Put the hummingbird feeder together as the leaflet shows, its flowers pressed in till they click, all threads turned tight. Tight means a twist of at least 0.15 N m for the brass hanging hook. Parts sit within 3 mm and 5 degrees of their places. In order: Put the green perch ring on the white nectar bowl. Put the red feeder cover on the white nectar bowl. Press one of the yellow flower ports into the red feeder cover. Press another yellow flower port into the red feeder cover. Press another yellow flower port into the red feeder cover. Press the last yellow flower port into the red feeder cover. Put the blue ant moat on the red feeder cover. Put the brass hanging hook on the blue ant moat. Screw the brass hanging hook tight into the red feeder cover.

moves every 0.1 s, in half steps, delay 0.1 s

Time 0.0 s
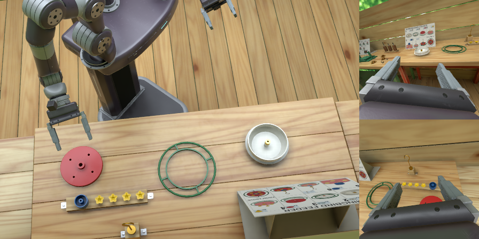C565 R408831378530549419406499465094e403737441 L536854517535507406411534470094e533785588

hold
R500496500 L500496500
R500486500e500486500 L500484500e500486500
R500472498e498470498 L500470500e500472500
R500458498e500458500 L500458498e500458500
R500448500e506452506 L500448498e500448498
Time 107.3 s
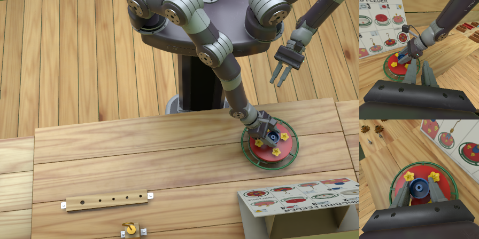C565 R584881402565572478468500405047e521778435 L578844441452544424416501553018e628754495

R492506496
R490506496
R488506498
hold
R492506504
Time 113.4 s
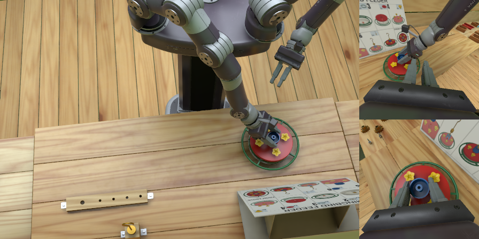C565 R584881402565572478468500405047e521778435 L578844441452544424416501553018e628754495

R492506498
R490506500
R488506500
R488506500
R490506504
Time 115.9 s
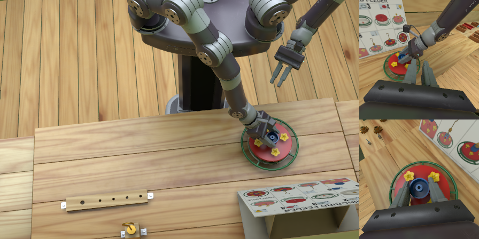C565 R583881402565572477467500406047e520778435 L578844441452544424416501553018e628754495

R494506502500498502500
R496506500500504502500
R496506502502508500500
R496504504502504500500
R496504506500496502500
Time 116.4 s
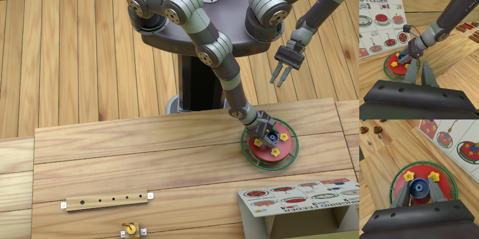C565 R583881402565572476465500406047e520778435 L578844441452544424416501553018e628754495

R498506504500492502500
R500506504
R498506502502502500500
R498506500502508500500
hold
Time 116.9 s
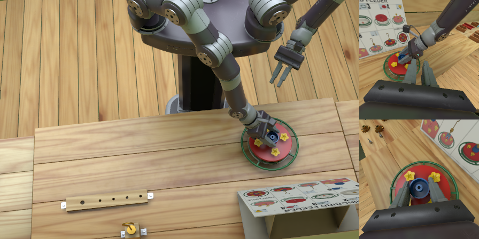C565 R583881402565572477466500406047e520778436 L578844441452544424416501553018e628754495

R500504500500498500500
R498504500500492500500
R496504498
R494506496502500500500
R494506496502506500500
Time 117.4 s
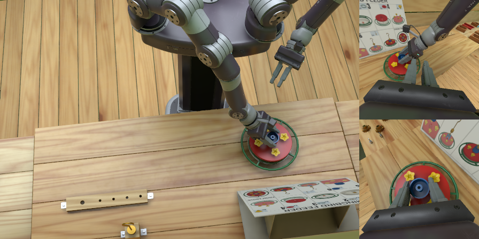C565 R583881402566572478469500405047e520778435 L578844441452544424416501553018e628754495

R492504498500506502500
R492504502500502502500
R494506504500494500500
R494506506
R494506506502498502500
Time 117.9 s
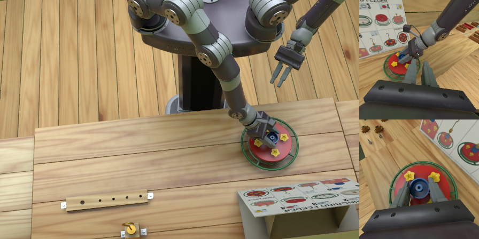C565 R583881402566572478468500405047e520778435 L578844441452544424416501553018e628754495

R494506506502506502500
R494506508
R496506508
R500504508502496502500
R500506506502492500500
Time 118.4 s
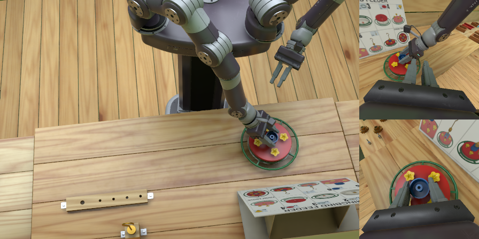C565 R583881403565572477466500406047e520778436 L578844441452544424416501554018e628754495

R498506504500496500500
R498506500500504502500
R498506498502508502500
R500506498
R500504498500496500500
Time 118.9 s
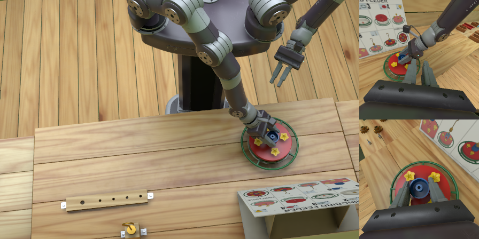C565 R583881403565572477466500406047e520778436 L578844441452544424416501553018e628754495

R500506496500492500500
hold
R496506496502502500500
R494504496502508500500
R492506496
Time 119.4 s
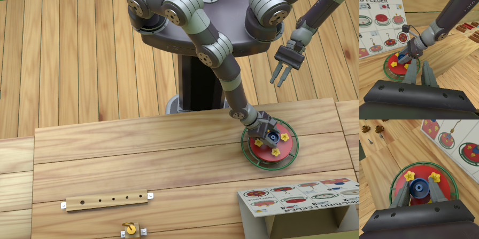C565 R584881402566572478468501405047e520778435 L578844441452544424416501553018e628754495

R492506500500500502500
R492504500500494502500
R492506500500494502500
R492506500502500500500
R492504502502506500500
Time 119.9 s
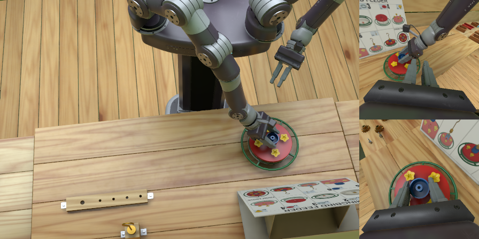C565 R583881402566572478469500405047e520778435 L578844441452544424416501553018e628754495

R492506502500506502500
R494506504500500502500
R494504506502494502500
R494506506502494502500
R496506506
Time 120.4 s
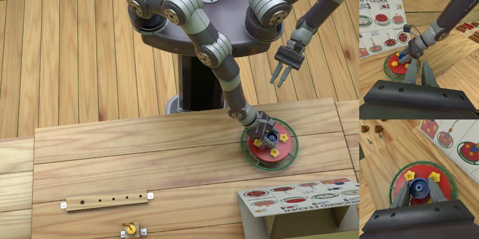C565 R582881402566572478468500405047e520778435 L578844441452544424416501553018e628754495

R494506506500504500500
R496506508502508500500
R496506508502504502500
R498506506502496502500
R498506506502492500500
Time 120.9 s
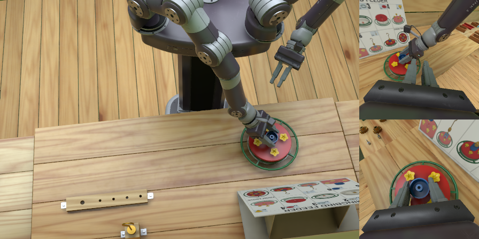C565 R582881403565572476466500406047e520778436 L578844441452544424416501554018e628754495

R498506506
R498506504502502502500
R498506504502506502500
hold
hold
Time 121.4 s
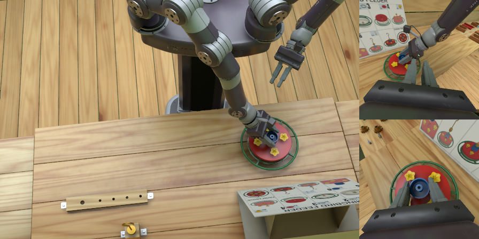C565 R583881403565572477466500406047e520778436 L578844441452544424416501553018e628754495

hold
R498498500500500500511
hold
hold
R498500500
R498488502502498500500
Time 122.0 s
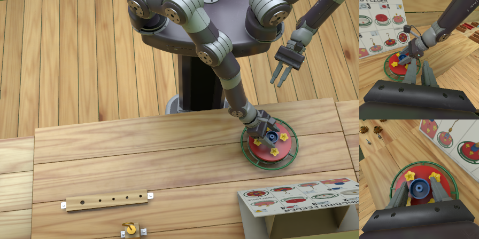C565 R583881403565572476466500406058e520778436 L578844441452544424416501553018e628754495

R496468504502496500500
R480456497500500500500
R454460486500508500500
R429472473500514500500
R407484467498516500500
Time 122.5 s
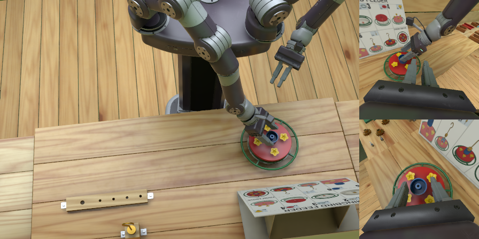C565 R579874402565572476465500406058e518769435 L578844441452544424416501554018e628754495

R395490462498518498500
R391492460500520498500
R393492460498520500500
R395492460498520500500
R393494460498520500500
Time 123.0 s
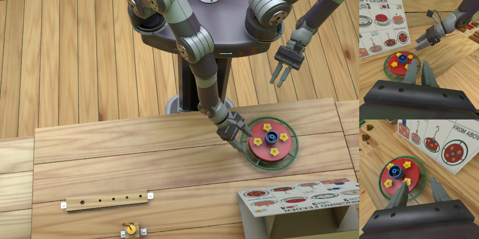C565 R552871393561572465450500413058e504763430 L578844441452544424416501554018e628754495

R393494460498520498500
R393494460498520498500
R393494458498520500500
R396496452498520500500
R398498448498520500500
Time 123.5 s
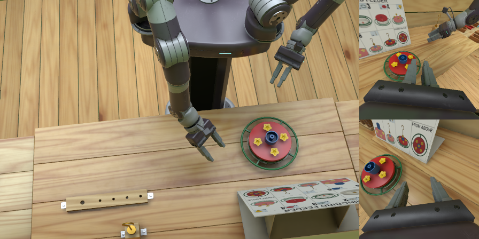C565 R524869383554570454436500423058e487761424 L578844441452544424416501554018e628754495

R400500444500522500500
R402502438500522500500
R406506433498520500500
R409508429498520500500
R411510427498522500500
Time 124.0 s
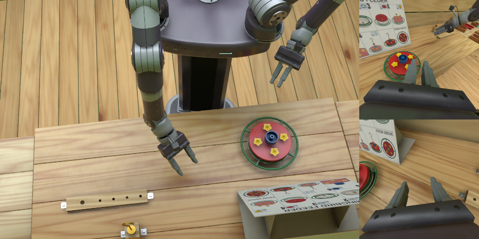C565 R499869368546569445423500436058e471762418 L578844441452544424416501554018e628754494

R411510425498522500500
R413510425498520500500
R411510425498520500500
R413510425498520500500
R413510425498522500500
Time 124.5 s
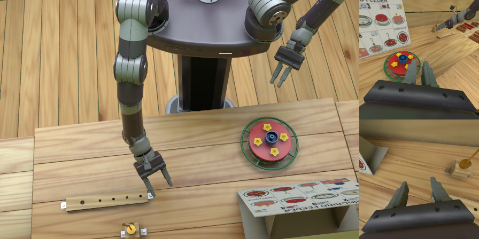C565 R475872349536568437413500450058e459769413 L578844441452544424416501553018e628754494

R413510425498522500500
R415508427498520500500
R426508437498518500500
R444506452498514500500
R463502471
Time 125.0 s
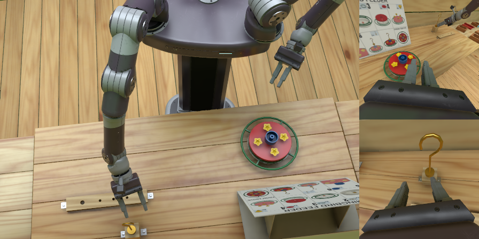C565 R454875331526568431406501466058e450779408 L578844440452544424416501553018e628754494

R482500487500504502500
R494498498
hold
hold
hold
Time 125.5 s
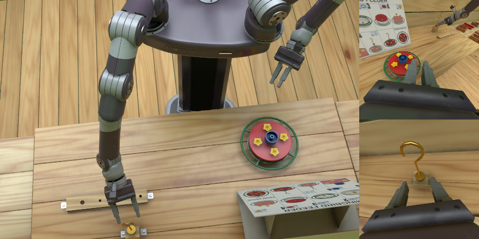C565 R449876327523568430405500469058e448781407 L578844440452544424416501553018e628754494

R503510484498502500490
R507520468
R509524462498502500500
R509520464
R507516470
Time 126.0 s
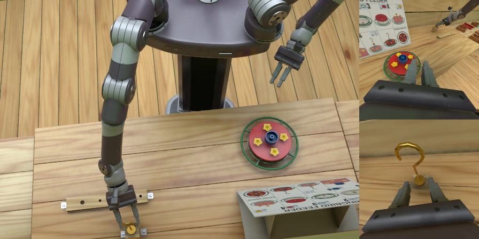C565 R450879322522567429405500470048e450788406 L578844440452544424416501553018e628754494

R505510476
R502504488
hold
hold
R500500502500502500500
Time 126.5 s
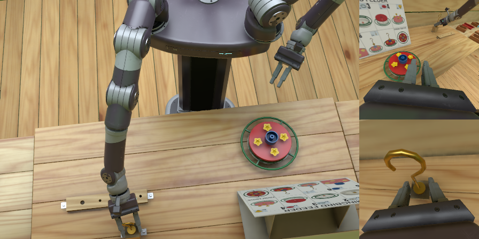C565 R452882317522567429404500471048e451794405 L578844440452544424416501553018e628754494

hold
hold
hold
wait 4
R500496502500500500460
R500496502500500500460
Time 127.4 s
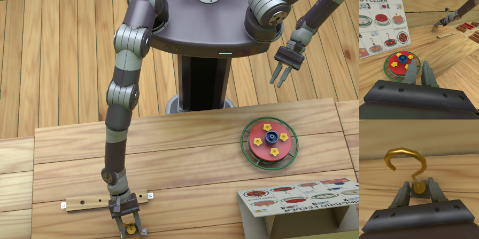C565 R452882317521567429404500471048e451794405 L578844440452544424416501553018e628754494

R498498502500500500464
hold
R498484502
R500462502
R500440500
R500432502
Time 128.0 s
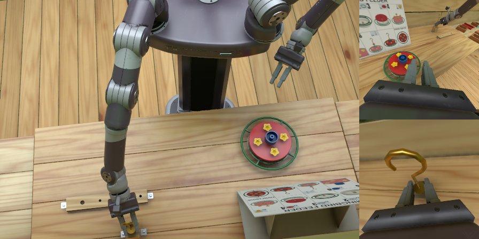C565 R452879317521567429404500472029e451790405 L578844440452544424416501553018e628754494

R512434510500496500500
R531444523500492500500
R555462540500484500500
R576480555500478500500
R592492563500476498500
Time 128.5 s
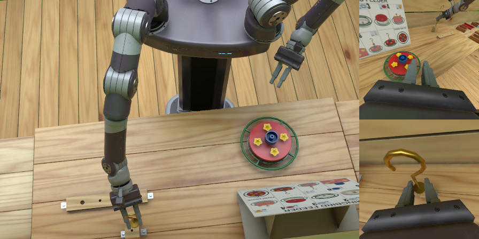C565 R458864321524567430406499466029e453772405 L578844440452544424416501553018e628754494

R598496568500474498500
R598496568500472498500
R596494567500472500500
R596496567500474500500
R596496567500474498500
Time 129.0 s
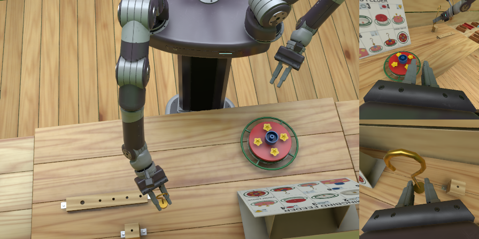C565 R483863337540567437416499446029e463765409 L578844440452544424416501554018e628754494

R596496567502472498500
R596494567502472498500
R596494567500474498500
R594494567500474498500
R594496569500472498500
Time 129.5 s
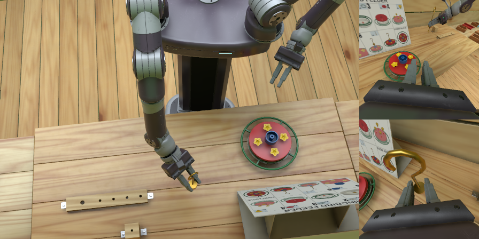C565 R509862353553567448430499428029e475761413 L578844440452544424416501553018e628754494

R594496569500472500500
R594494569500474500500
R592494569500474498500
R592496569502472498500
R592496567502472498500
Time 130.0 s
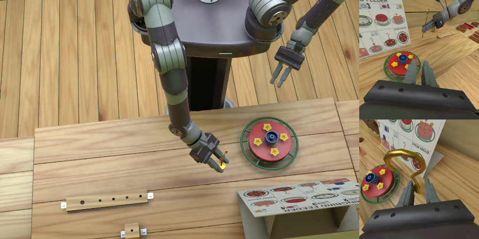C565 R534861370564567462449499414029e489759418 L578844440452544424416501553018e628754494

R592494567500474498500
R592494567500474498500
R592494569500474498500
R592494569500474500500
R590494567500474500500
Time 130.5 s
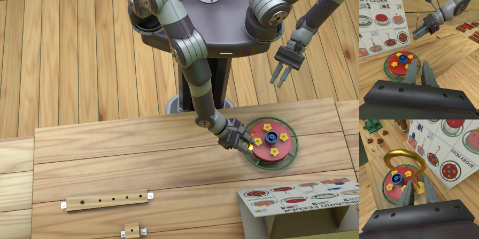C565 R559861387571567478470500405029e503758424 L578844441452544424416501553018e628754495

R586494565500474498500
R574496557502478498500
R558496544500482498500
R535496527500488500500
R514496512
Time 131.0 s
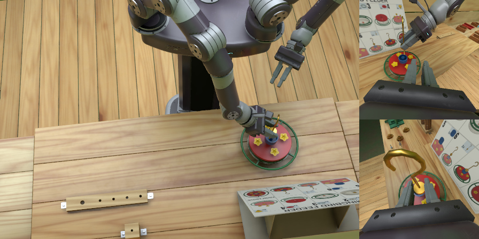C565 R580860402574567493490500400029e514760430 L578844441452544424415501553018e628754495

hold
R498498500500500498500
hold
hold
hold
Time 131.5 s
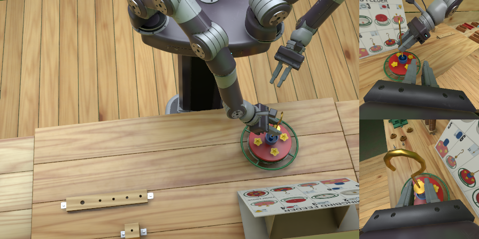C565 R583860404574567494493500400029e516760430 L578844441452544424416501553018e628754495

hold
hold
R496498498
hold
R498498500
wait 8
R498500500
R496502500502500500500
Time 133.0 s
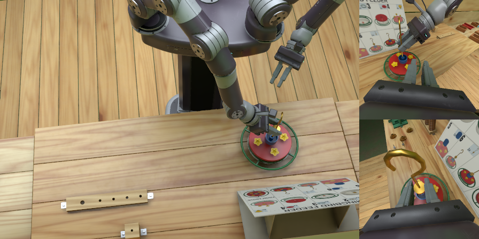C565 R582860403574567494493500400029e516760430 L578844441452544424416501553018e628754495

R496506500
R496508500502500500500
R498510502
R498510502
R498510502
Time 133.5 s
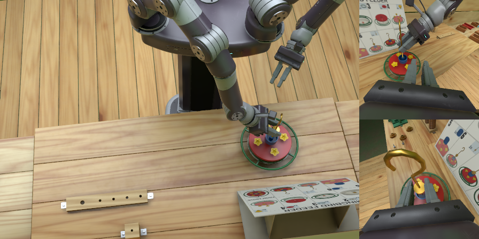C565 R582862403574567495493501400029e516762429 L578844441452544424416501553018e628754495

R496510500
R498510500
R498510500
R498510500
R498508500
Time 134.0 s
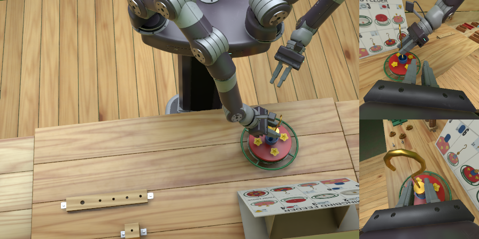C565 R582865403574567495493501400029e516765429 L578844441452544424416501553018e628754495

R498508500
R496510500
R496510500
R498508500
R498510502
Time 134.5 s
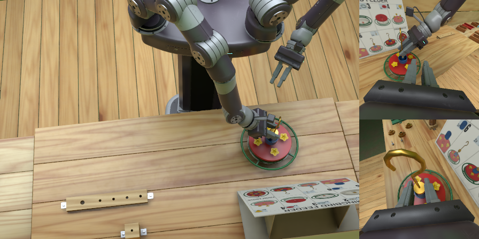C565 R582868403574567495493501400029e516768429 L578844441452544424416501553018e628754495

R498510502
R498508500
R498510500
R498510500
R498510500
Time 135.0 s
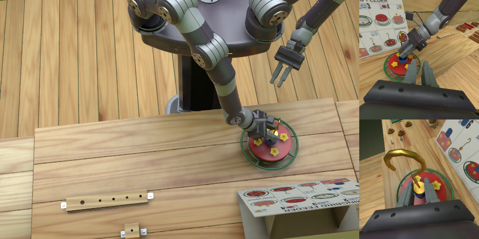C565 R582871403574567496493501400029e516771429 L578844441452544424416501553018e628754495

R498510500
R496510500
R498510502
R498498502
hold
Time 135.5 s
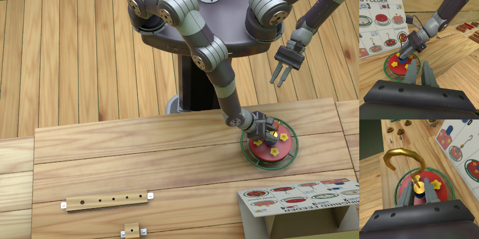C565 R582874403574567495493501400029e516774429 L578844441452544424416501553018e628754495

hold
R498498500
hold
hold
R498498500500500500523 L498498500500500500532
hold
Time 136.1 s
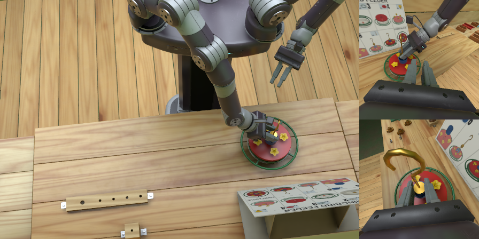C565 R582874403574567495493501400029e516773429 L578844441452544424416501553018e628754495

hold
hold
R496498502
R480498501 L498496490510500498500
R462498503 L497490478522502499500
R450498502 L493486468536504501500
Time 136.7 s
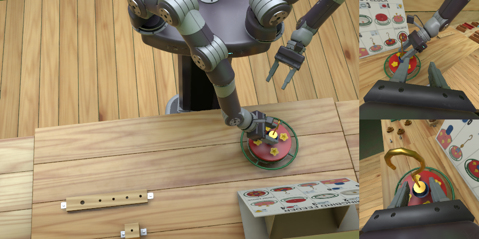C565 R581873404574567495493501400052e516773429 L578844440452546425415500553050e628752492

R448500500 L493486462548506506500
R460514497500496494500 L496486458550506502500
R478528491500492488500 L498486458544502494500
R490532492499492486500 L499488460538498487500
R496526494498494488500 L499490460537494485500
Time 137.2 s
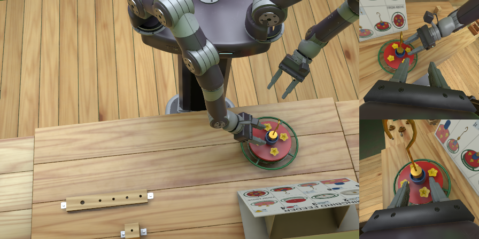C565 R571876403577564497495501400052e509775425 L578841430450571451418479553050e623732456

R498514500 L501490460535494483500
L501492460533494481500
R498500502 L504494458531492477500
L502494456529492477500
R498498502500500498500 L502496454527492475500
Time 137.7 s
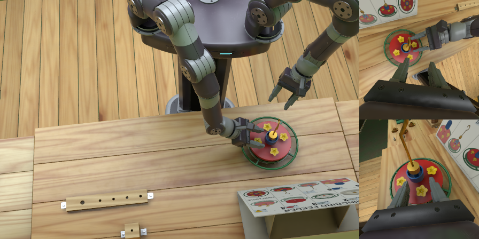C565 R570880402580560499498501400052e508782424 L578839419466591476411478541050e601718431

L504500454523490473500
L504500454521490471500
L504500458519490473500
L501502466515492477500
L501502476511496482500
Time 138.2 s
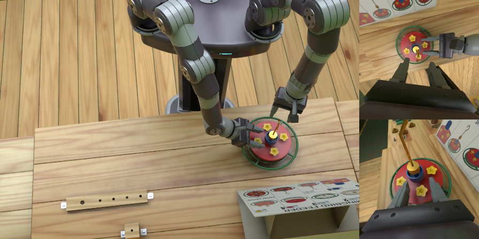C565 R570880402581559499498501400052e508782424 L580840407491600495405493529050e582713417

L500500488504498490500
hold
hold
hold
hold
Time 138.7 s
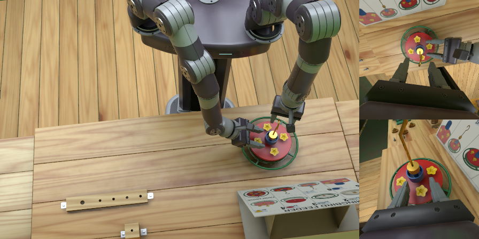C565 R570880402581559499498501400052e508782424 L580840403500600500404500527050e578714413

hold
hold
hold
R498498504 L496498506
hold
